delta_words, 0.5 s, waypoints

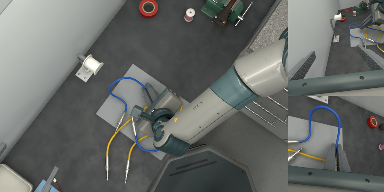R 25 912 178, -20 77 61, 63 -38 68, 5. L -271 759 -30, 32 47 82, 90 12 -42, 128. Camera 952, 1 99 17, 100 -1 0

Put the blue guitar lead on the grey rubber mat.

R right 0 ccw 1 open 34 L right 0 tipaway 0
